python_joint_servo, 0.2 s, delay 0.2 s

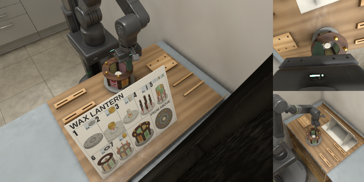R joints -5 27 95 0 57 15, 494 -30 158, 0 0 -100, -18 -98 0, 0. Torso joints 463. Base. Camera 944 -339 760, -44 35 -83, 61 79 1
arm.servo_j([-0.080, 0.480, 1.660, 0.000, 0.998, 0.260])
arm.gripper.move(0.000)
torso.move(0.463)
base.move(0.000, 0.000, 0.000)

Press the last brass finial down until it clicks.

arm.servo_j([-0.071, 0.316, 1.641, 0.001, 1.186, 0.251])
arm.gripper.move(0.040)
